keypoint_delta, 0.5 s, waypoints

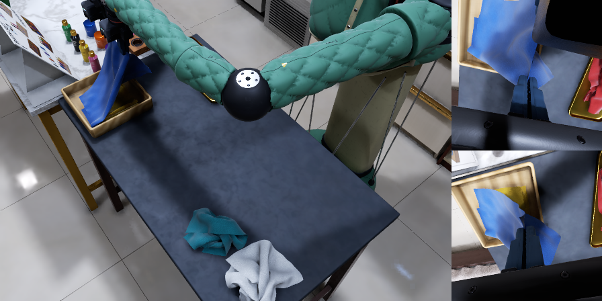R -370 868 1086, 4 99 -11, 79 3 61, 2. L -313 869 1011, -9 99 6, 79 3 61, 2. Base. Camera 1104, 0 81 58, 100 0 0

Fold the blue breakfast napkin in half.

R492422490496501498504501503 L492422491504499503497499497 B500500500
